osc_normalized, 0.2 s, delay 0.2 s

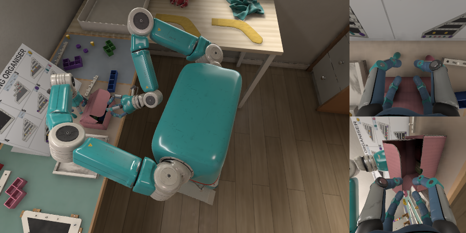R 423 42 869, 88 33 -35, -48 62 -62, 32, tips 0 -22 122, 22 0 123, 0 23 123, -22 0 122. L 612 73 815, 20 4 -98, 82 -55 15, 41, tips 0 26 123, 26 0 123, 0 -29 123, -26 0 123. Base. Camera 15 337 1602, 15 -43 -89, -94 -33 0

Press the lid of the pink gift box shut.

[0.104, 0.025, 0.147, -0.022, 0.122, -0.002, 0.35, 0.000, 0.009, -0.002, 0.000, 0.000, 0.000, 0.000, 0.000, 0.000, 0.000, 0.000, 0.000, 0.000, 0.000, 0.000, 0.000, 0.000, 0.000, 0.37, 0.000, 0.000, 0.000, 0.000, 0.000, 0.000, 0.000, 0.007, -0.006, 0.000, 0.000, 0.000, 0.000, 0.000, 0.000]
